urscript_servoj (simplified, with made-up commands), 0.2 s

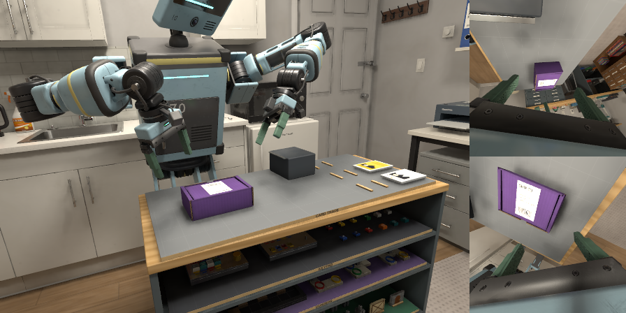R joints 103 35 -79 94 100 -90 25, 486 -129 147, -17 23 -96, 54 -79 -29, 100. L joints 149 52 -142 125 105 -22 -41, 456 161 166, 29 -57 -77, 94 0 35, 110. Torso joints 456. Base. Camera 1167 -229 343, -89 35 -28, 38 92 -5
right: servoj([1.7919, 0.6151, -1.3833, 1.6408, 1.7404, -1.5758, 0.4288])
right: rq_move(24)
left: servoj([2.6049, 0.8989, -2.4778, 2.1751, 1.8362, -0.3777, -0.7200])
left: rq_move(0)
set_torso([0.456])
set_base([0.000, 0.000, 0.0000])

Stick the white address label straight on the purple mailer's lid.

right: servoj([1.8113, 0.7342, -1.3563, 1.6623, 1.7803, -1.6310, 0.3433])
right: rq_move(0)
left: servoj([2.6059, 0.8990, -2.4777, 2.1753, 1.8363, -0.3785, -0.7197])
